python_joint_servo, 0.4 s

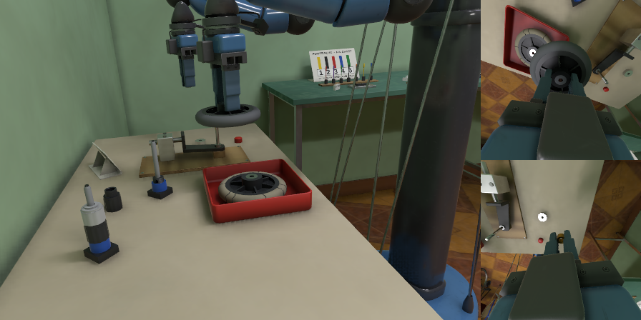R joints 15 9 100 0 -109 -15, 470 -321 163, 0 0 -100, 0 -100 0, 15. L joints -26 18 88 0 -106 26, 497 13 164, 0 0 -100, 0 -100 0, 36. Torso joints 785. Base. Camera 754 642 298, -38 -86 -35, -90 42 -6
right.servo_j([0.265, 0.153, 1.754, 0.001, -1.908, -0.264])
right.gripper.move(0.015)
left.servo_j([-0.454, 0.317, 1.532, -0.004, -1.852, 0.454])
left.gripper.move(0.036)
torso.move(0.785)
base.move(0.000, 0.000, 0.000)

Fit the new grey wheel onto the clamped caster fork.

right.servo_j([0.265, 0.153, 1.755, 0.002, -1.908, -0.264])
right.gripper.move(0.000)
left.servo_j([-0.639, 0.416, 1.381, 0.001, -1.798, 0.639])
left.gripper.move(0.000)
